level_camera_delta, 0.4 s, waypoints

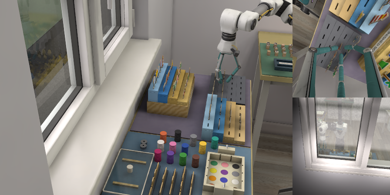R 353 872 1504, 0 100 -1, -98 0 22, 26, tips 0 -20 199, 17 10 200, -17 10 200. Base. Camera 937, 0 54 84, 100 0 0

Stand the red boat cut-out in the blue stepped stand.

R500534504501500500501t500500500i500500500m500500500 B500500500
